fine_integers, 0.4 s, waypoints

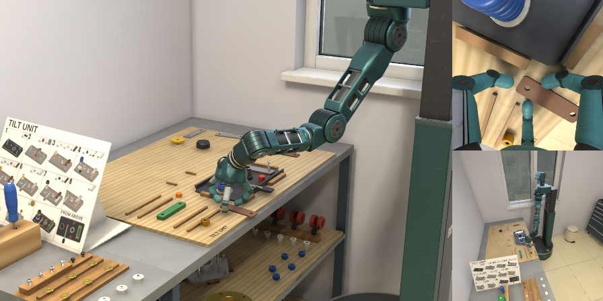R 379 442 793, 16 -1 -99, -98 11 -16, 46, tips 0 -32 137, 27 16 136, -27 16 136. Base. Camera -613 2077 1629, 49 -81 -33, -85 -52 0
37913,44177,79265,-20185,22594,-1738,4645,0,-3183,13650,2723,1572,13617,-2711,1565,13629,0,0,0

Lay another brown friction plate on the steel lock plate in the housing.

37902,44205,79154,-20191,22593,-1741,3266,0,-2380,13654,2123,1257,13606,-2114,1252,13619,2,0,-3
